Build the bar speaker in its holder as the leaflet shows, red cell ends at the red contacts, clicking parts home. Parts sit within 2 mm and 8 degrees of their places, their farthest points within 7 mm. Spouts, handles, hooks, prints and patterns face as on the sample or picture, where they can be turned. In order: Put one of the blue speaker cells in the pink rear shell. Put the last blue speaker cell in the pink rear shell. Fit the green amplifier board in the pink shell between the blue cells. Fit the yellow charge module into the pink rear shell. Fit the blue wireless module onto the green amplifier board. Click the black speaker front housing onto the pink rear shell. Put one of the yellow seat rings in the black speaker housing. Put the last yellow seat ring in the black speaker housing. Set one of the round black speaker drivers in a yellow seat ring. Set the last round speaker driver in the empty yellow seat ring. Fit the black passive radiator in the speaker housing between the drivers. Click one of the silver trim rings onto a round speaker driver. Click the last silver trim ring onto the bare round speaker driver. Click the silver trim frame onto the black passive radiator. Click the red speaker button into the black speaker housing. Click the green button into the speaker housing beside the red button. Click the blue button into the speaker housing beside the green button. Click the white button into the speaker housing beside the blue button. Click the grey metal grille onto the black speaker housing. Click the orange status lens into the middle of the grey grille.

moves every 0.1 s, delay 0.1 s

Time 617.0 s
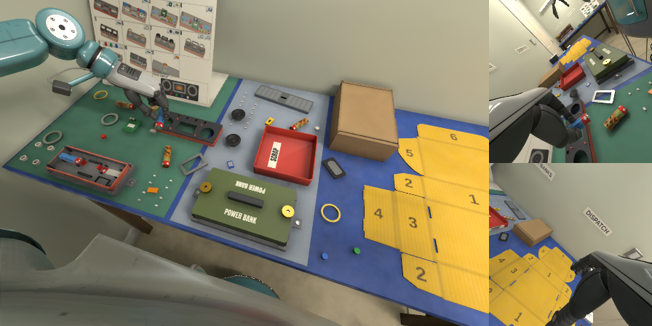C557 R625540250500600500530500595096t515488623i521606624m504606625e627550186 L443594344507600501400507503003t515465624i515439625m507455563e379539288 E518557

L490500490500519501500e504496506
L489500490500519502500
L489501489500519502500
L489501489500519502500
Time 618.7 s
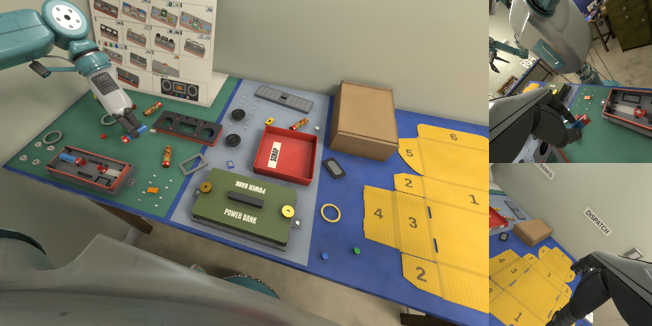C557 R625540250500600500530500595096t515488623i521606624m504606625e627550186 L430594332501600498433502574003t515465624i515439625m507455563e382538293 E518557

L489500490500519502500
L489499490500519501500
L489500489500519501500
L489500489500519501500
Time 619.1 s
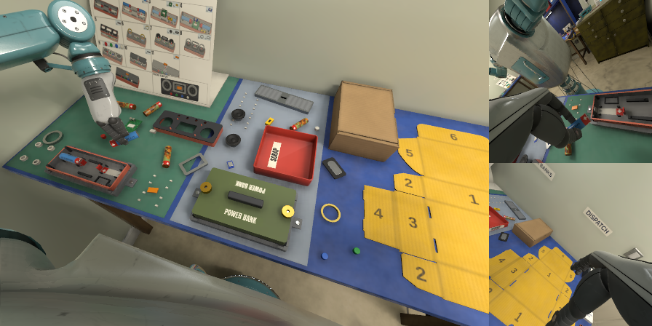C557 R625540250500600500530500595096t515488623i521606624m504606625e627550186 L425594327499600499456501590003t515465624i515439625m507455563e382538293 E518557

L490500490500519502500
L490501490500519502500e499496499
L490501490500519502500
L490501491500518501500
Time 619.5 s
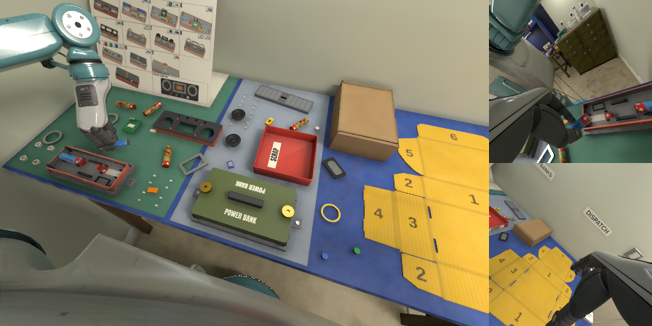C557 R625540250500600500530500595096t515488623i521606624m504606625e627550186 L421595323496600500482500598003t515465624i515439625m507455563e382537292 E518557

L491502491500518501500
L492503492500518502500
L493504492500518502500
L493505493500517501500
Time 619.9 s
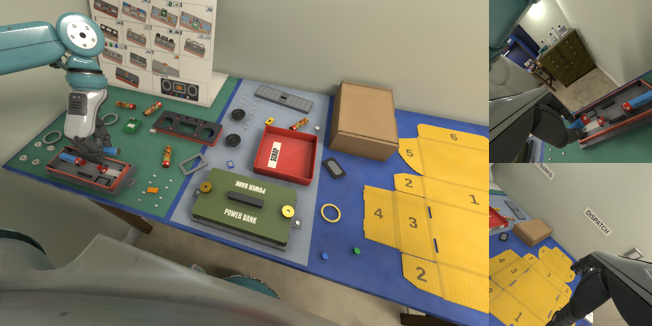C557 R625540250500600500530500595096t515488623i521606624m504606625e627550186 L417595319495600501509500600003t515465624i515439625m507455563e381537291 E518557

L493506494500514501500
L493512494500508501500
L493519493
L495519495
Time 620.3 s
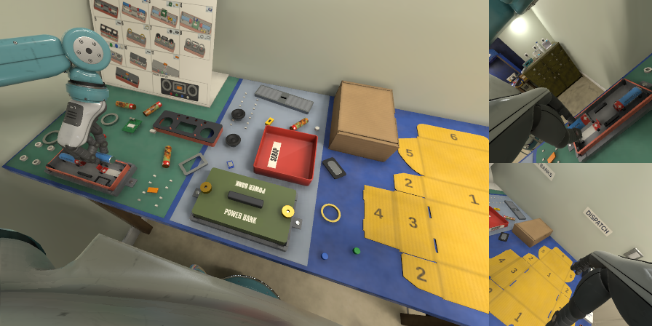C557 R625540250500600500530500595096t515488623i521606624m504606625e627550186 L414599316493600502529500596003t515465624i515439625m507455563e380538290 E518557

L498514498
L500507500
hold
hold
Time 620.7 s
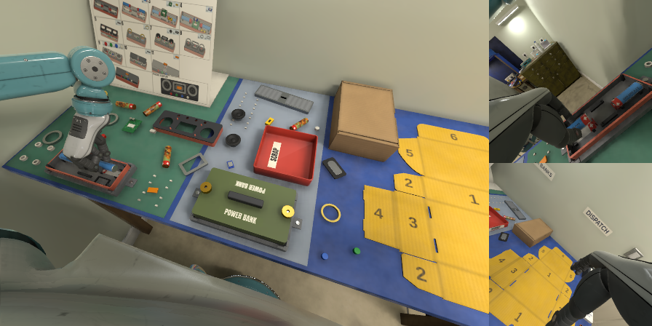C557 R625540250500600500530500595096t515488623i521606624m504606625e627550186 L413605315493600502529500596003t515465624i515439625m507455563e379539289 E518557

L500500500
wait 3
L500502500
L500505500500499499500
L500506500
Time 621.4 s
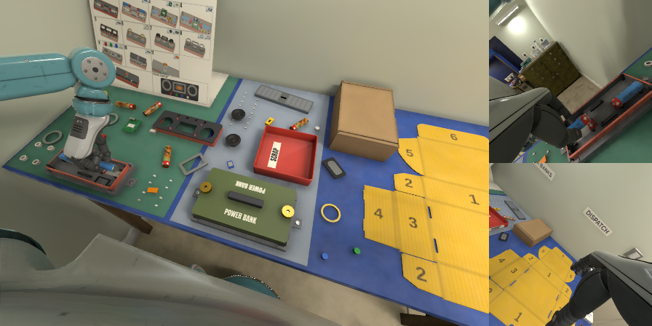C557 R625540250500600500530500595096t515488623i521606624m504606625e627550186 L413605315493600502529500596003t515465624i515439625m507455563e379540289 E518557

L500505500
L500504500
L500504500
L500504500
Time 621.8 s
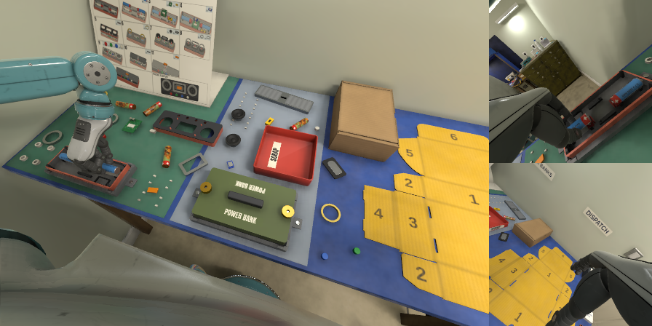C557 R625540250500600500530500595096t515488623i521606624m504606625e627550186 L413607315494600502528500596003t515465624i515439625m507455563e379540289 E518557

L500504500
L500504500
L500505500
L500506500
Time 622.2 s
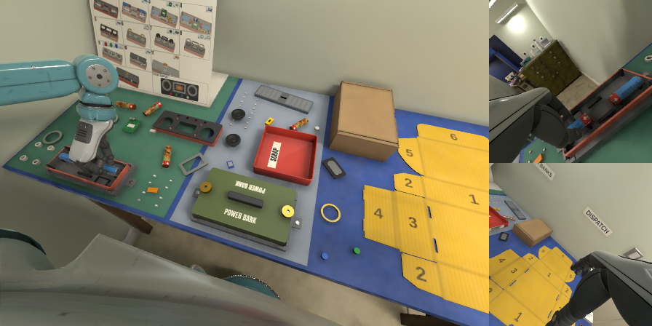C557 R625540250500600500530500595096t515488623i521606624m504606625e627550186 L413609315494600502528500596003t515466624i515439625m507455563e380540290 E518557

L500506500
L500507500
L499507500
L499506501
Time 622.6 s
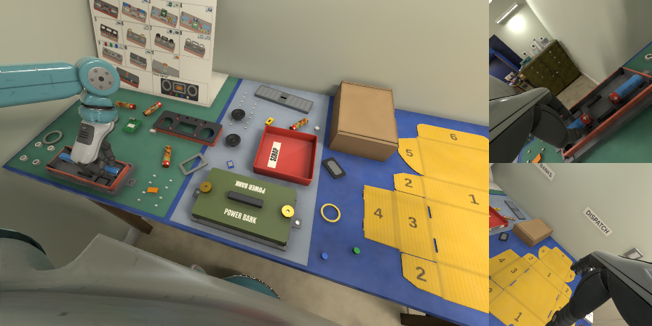C557 R625540250500600500530500595096t515488623i521606624m504606625e627550186 L413610315494600502528500596003t515466624i515439625m507455563e380541290 E518557

hold
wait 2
L500506500t504475490i505525489
L500507500t504472488i505529487
L499508500t504471487i506529486
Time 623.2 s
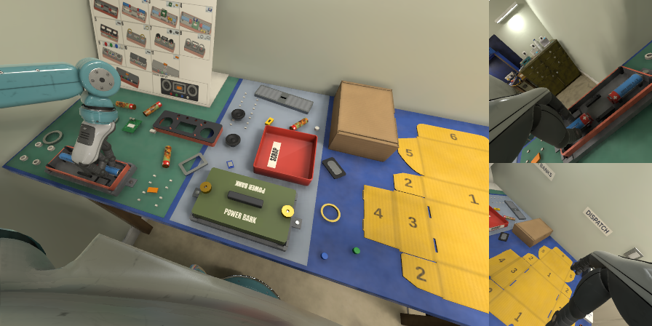C557 R625540250500600500530500595096t515488623i521606624m504606625e627550186 L413610315494600502528500596003t515465624i515439625m507455563e380541290 E518557

L499508500
L499509500
L499509500501501500500
hold
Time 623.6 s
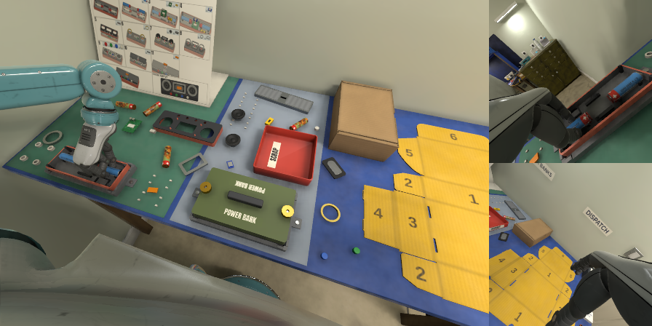C557 R625540250500600500530500595096t515488623i521606624m504606625e627550186 L413611315494600502528499596003t515465624i516439625m507455563e380541290 E518557

hold
L499504499t502477491i504522491
L499500498t500492498i501508498
L499500498t500501500i500499500
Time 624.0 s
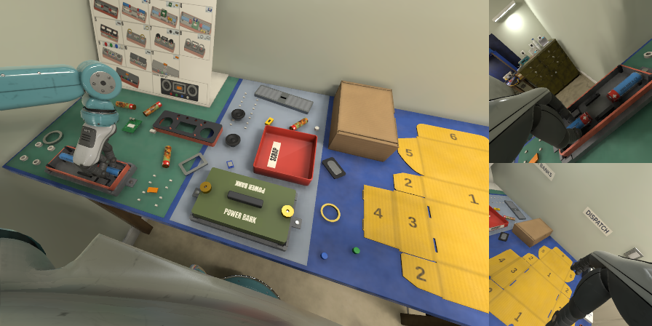C557 R625540250500600500530500595096t515488623i521606624m504606625e627550186 L413611315494600503528498596003t515466624i516440625m507455563e380541290 E518557

Lt500501500
Lt500501500i500498500
L500500499t500501500i500497500
L500495499t500501499
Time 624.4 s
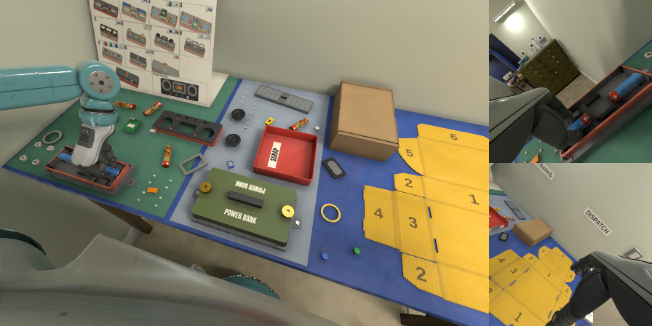C557 R625540250500600500530500595096t515488623i521606624m504606625e627550186 L413611314494600503528498596007t515469625i516438625m507455563e379541289 E518557

L500491500i500499500
L500488500i500501500
L500487500t500501500i500501500m500501504
L500491501i499500500m500502505
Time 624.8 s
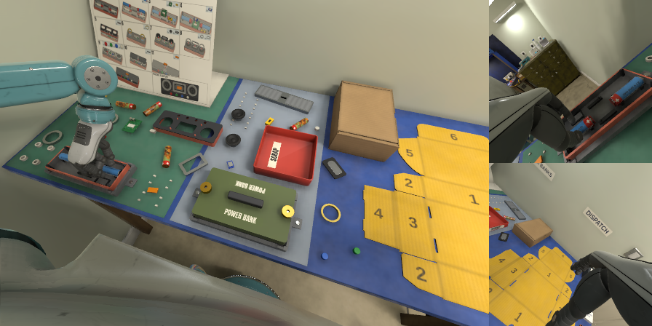C557 R625540250500600500530500595096t515488623i521606624m504606625e627550186 L413608314494600503528499596009t515470624i516436625m507455563e379540289 E518557

Li500499500m500501508
Lm500500505
hold
Lm499500502
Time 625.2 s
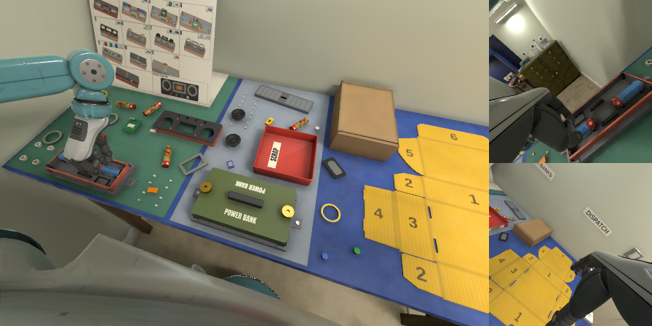C557 R625540250500600500530500595096t515488623i521606624m504606625e627550186 L413606314494600503528499596009t515470624i515435625m507457570e379540288 E518557

L500498499m499500502
L500493500t500501500m500500502
L500490500m500500502
L500491500m500500502
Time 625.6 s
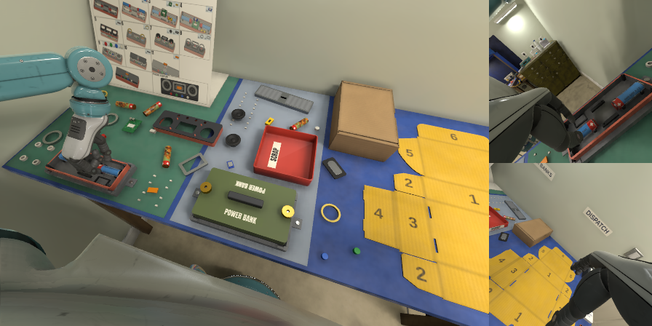C557 R625540250500600500530500595096t515488623i521606624m504606625e627550186 L413604314494600503528499596010t515471624i516435625m506457572e379540288 E518557

L500494500
hold
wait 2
Lt500501501i499498501
Lt500510502i499488502
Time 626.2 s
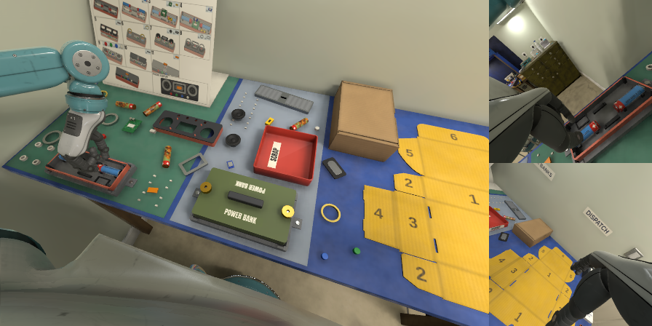C557 R625540250500600500530500595096t515488623i521606624m504606625e627550186 L413602314494600503528499596010t515471624i516435625m506457574e378539288 E518557

Lt500524503i499474502
Lt500534500i500466499
Lt501531497i501471496
Li501484496
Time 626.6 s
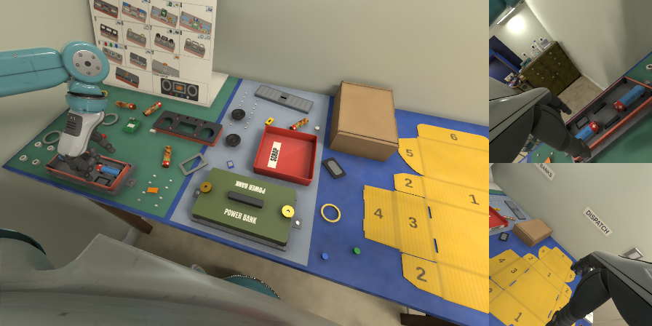C557 R625540250500600500530500595096t515488623i521606624m504606625e627550186 L413602314494600503528499596053t515499626i515405627m506457574e378539288 E518557

hold
hold
hold
hold
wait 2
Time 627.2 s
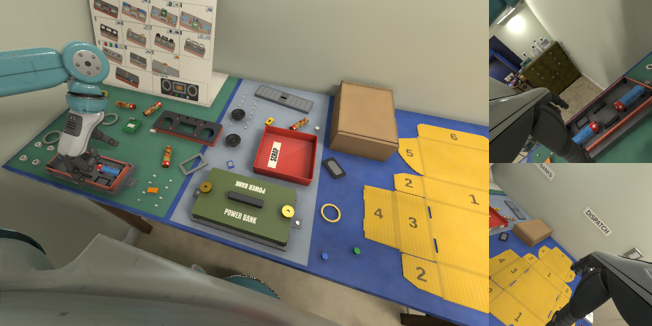C557 R625540250500600500530500595096t515488623i521606624m504606625e627550186 L413602314494600503528499596071t516512623i515395624m506457574e378539288 E518557

hold
L500495504500498500500t500493501i500510502
L500491509501495499500t500487501i500515502
L500492512501489499500t500485500i500517496
L500496513501485498500t500488495i500513491
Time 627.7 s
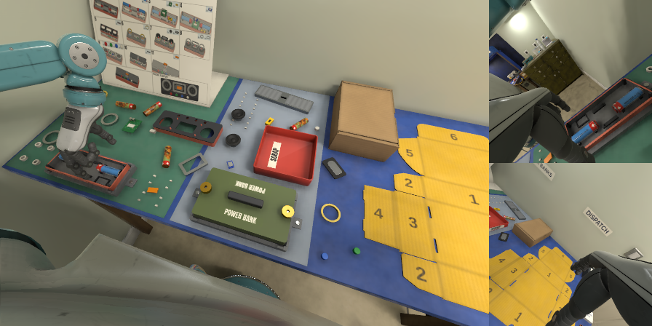C557 R625540250500600500530500595096t515488623i521606624m504606625e627550186 L412599316495600504523498597056t516503624i515406625m506457574e378539288 E518557

L501498515501483498500t499489489i500511484
L500498516501481498500t500488484i501510487
L500499516501481498500t500490487i501510492e502497503
L500499517501481497500t501489492i501510497e502496503
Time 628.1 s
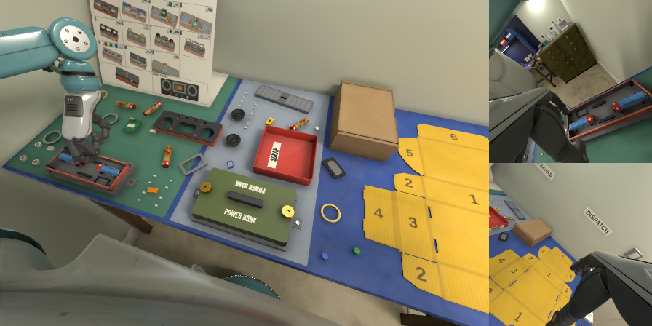C557 R625540250500600500530500595096t515488623i521606624m504606625e627550186 L413598323496600503497496600032t516487612i516423609m506457574e379539289 E518557

L500499517501481497500t501490497i501506499
L500500517501481497500t501495499i501505500
L500500517501481498500i500503500
L500500518501481498500
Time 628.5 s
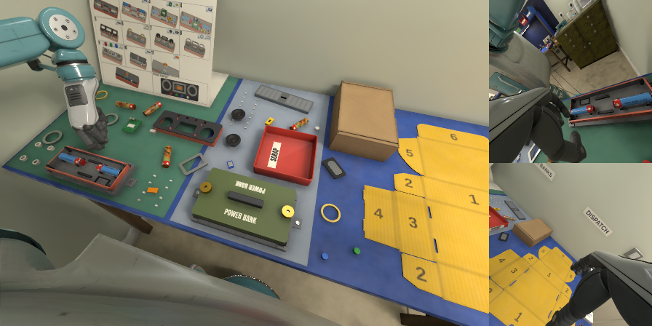C557 R625540250500600500530500595096t515488623i521606624m504606625e627550186 L413598330499600504470496595018t517477607i517431608m506457574e380538291 E518557

L500500518502481498500t500499500
L500500517502481497500t500496500
L500500517501481497500t500499499i500502499
L500500517501481498500t500497498i501505498m500500498
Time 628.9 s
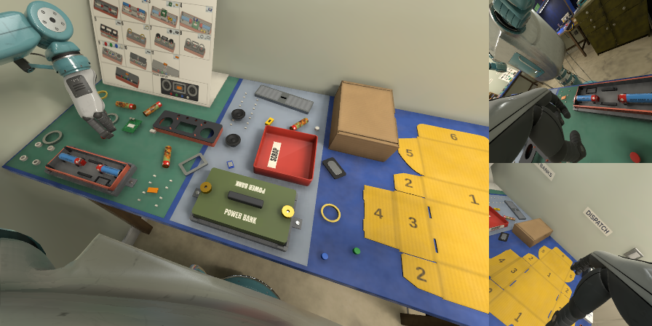C557 R625540250500600500530500595096t515488623i521606624m504606625e627550186 L413598337502600506444496583015t517475607i517432608m506457574e381538292 E518557

L500500517501481498500t500500499i500501500m500500501
L500500517501481498500t500497500i500502500m500500499
L500501517502482497500t500499501i499498501m500500501
L500502516502482497500
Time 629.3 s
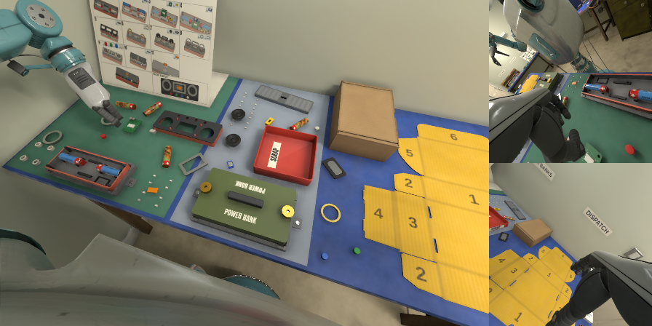C557 R625540250500600500530500595096t515488623i521606624m504606625e627550186 L413598345503600507423497564012t517473606i518435607m506457573e382539293 E518557

L500503515501481498500
L500503513501481498500i500499500
L500503511501483498500
L500504510501486498500
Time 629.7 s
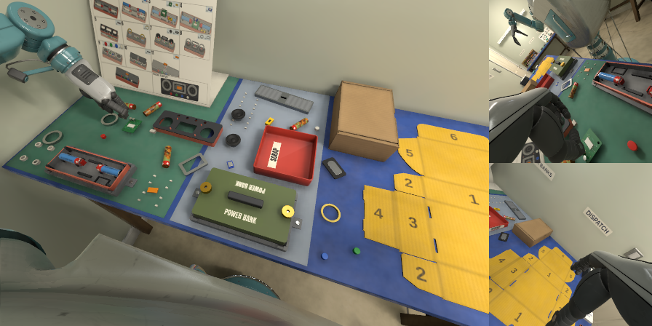C557 R625540250500600500530500595096t515488623i521606624m504606625e627550186 L413599351504599510409499541013t517473606i517433608m506457574e381540292 E518557

L500509511501490499500
L500514511501494499500e504501505
L500515507
L500512503
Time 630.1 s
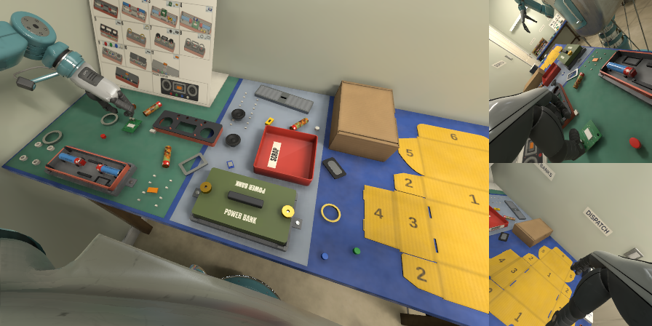C557 R625540250500600500530500595096t515488623i521606624m504606625e627549186 L413603355504599511404501529013t517473606i517433608m506457574e382540292 E518557

L500508500
hold
hold
hold
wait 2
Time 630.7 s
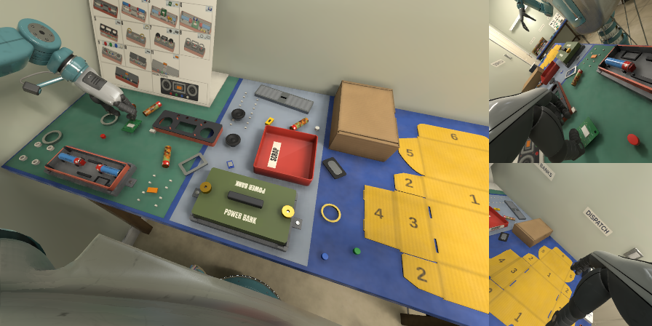C557 R625540250500600500530500595096t515488623i521606624m504606625e627549186 L413606355504599512404501529013t517473606i517433608m506457574e382541293 E518557

hold
L500505500
L499511500
L499514501
L499514501500499500500
L500514500
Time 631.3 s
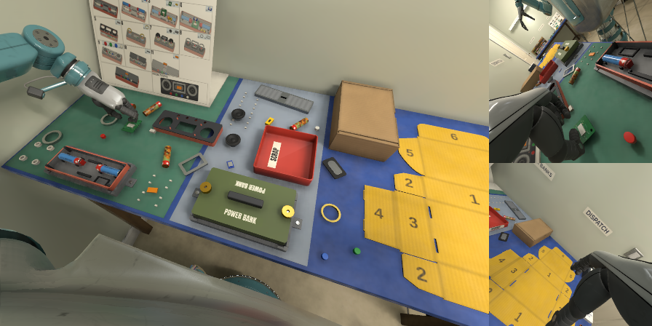C557 R625540250500600500530500595096t515488623i521606624m504606625e627549186 L412610356504599512404501529013t517473606i517433608m506457574e383542294 E518557

L500514500
L500511500
L500508500
L500505500
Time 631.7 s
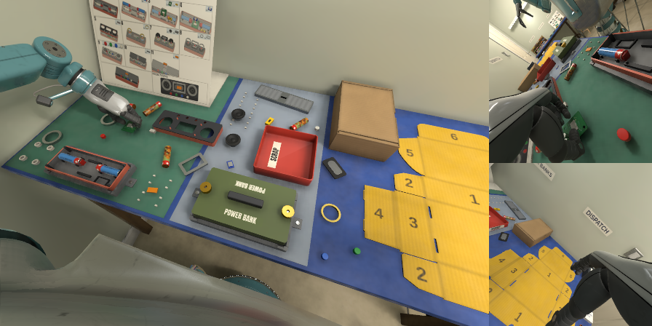C557 R625540250500600500530500595096t515488623i521606624m504606625e627549186 L412615356504599512404501529013t517473606i517433608m506457574e384544295 E518557

L500502500
hold
hold
Lt501495500i501505500
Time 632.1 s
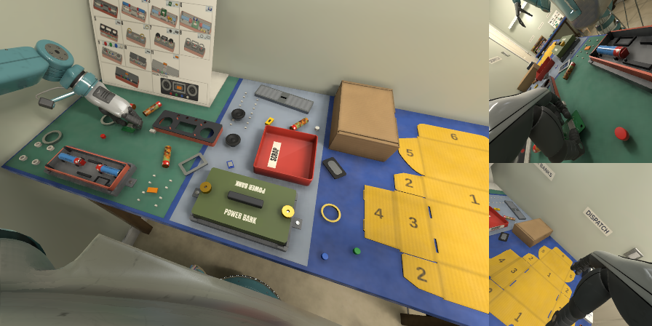C557 R625540250500600500530500595096t515488623i521606624m504606625e627549186 L412616356504599512404501529013t517473606i517433607m506457574e384544295 E518557

hold
hold
Li500505500
Lt500503500i499500500
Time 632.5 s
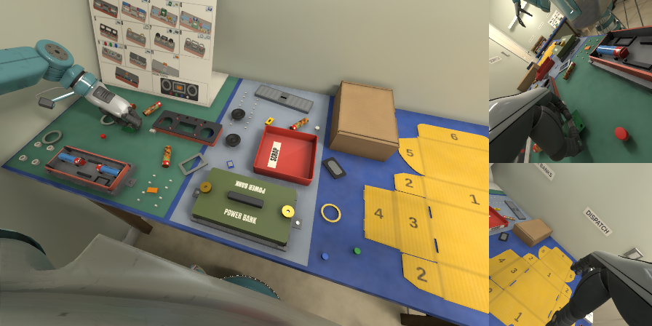C557 R625540250500600500530500595096t515488623i521606624m504606625e627549186 L412616356504599512404501529007t518469607i518437607m506457574e384544295 E518557

Lt500500499i500503499m500500499
Lt500496497i501504497m500500497
Lt500493497i501507497
Lm500500497
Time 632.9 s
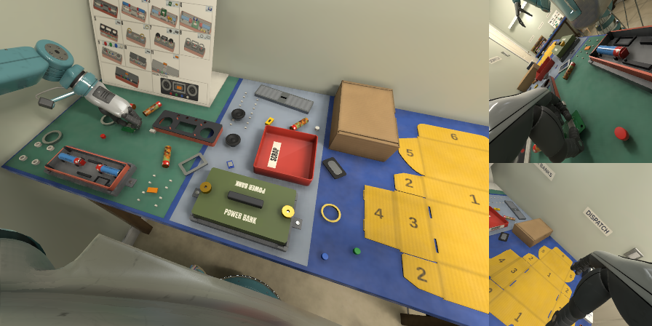C557 R625540250500600500530500595096t515488623i521606624m504606625e627549186 L412616356504599512404500529007t518470606i518439607m506457573e384544295 E518557

Li501508497m500500497
Lm500500497
Lm500500497
Lm500500497
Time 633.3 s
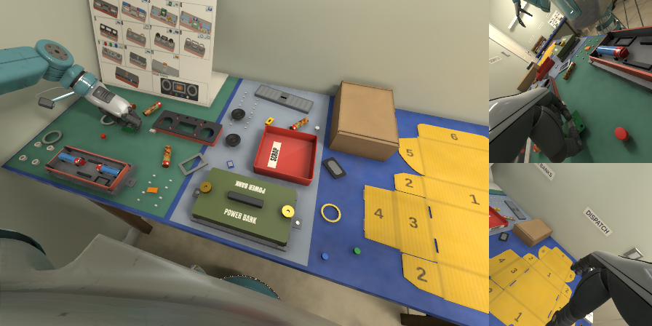C557 R625540250500600500530500595096t515488623i521606624m504606625e627549186 L412616356504599512404501529006t518469607i518439608m506457569e384544295 E518557

hold
Lm500500497
hold
L500499500
L500497500m500499499
